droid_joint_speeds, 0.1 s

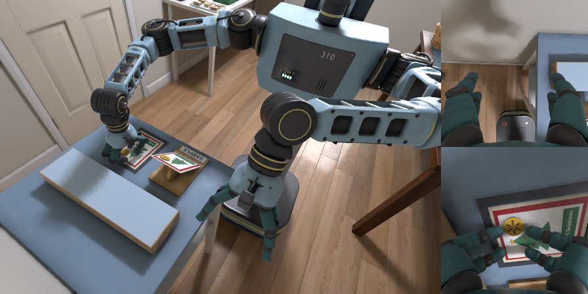R joints 60 69 -70 87 -100 81 29, 480 -422 1, 0 0 -100, -98 21 0, 28, tips 19 -22 109, 19 22 109, -19 23 109, -19 -22 109. L joints 104 11 -97 73 -99 76 -28, 611 4 202, 45 -2 -89, -4 -100 0, 112, tips 19 66 131, 19 -66 131, -19 -66 131, -19 67 131. Torso joints 618. Base. Camera 784 18 605, -62 -24 -75, -45 89 9

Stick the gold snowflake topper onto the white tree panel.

[-0.03, 0.15, 0.01, 0.23, 0.03, -0.01, 0.09, 0.75, 0.000, 0.000, 0.000, 0.000, 0.000, 0.000, 0.000, 0.000, 0.000, 0.000, 0.000, 0.000, 0.00, 0.00, 0.00, 0.00, 0.00, 0.00, 0.00, 0.00, 0.000, 0.000, 0.000, 0.000, 0.000, 0.000, 0.000, 0.000, 0.000, 0.000, 0.000, 0.000, 0.000, 0.000, 0.000, 0.00]
